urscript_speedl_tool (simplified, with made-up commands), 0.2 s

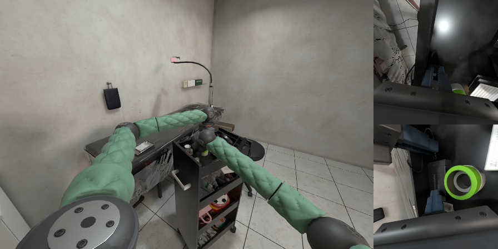R 50 462 745, -25 67 70, 51 70 -49, 0. L 127 474 823, -7 100 -5, 53 0 -85, 13. Camera 1295, 0 38 92, 100 0 0

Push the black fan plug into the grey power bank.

right: speedl(in_tool([0.000, 0.000, 0.000, 0.00, 0.00, 0.00]), a=5)
right: rq_move(255)
left: speedl(in_tool([-0.017, -0.001, 0.001, -0.01, -0.17, 0.03]), a=5)
left: rq_move(254)
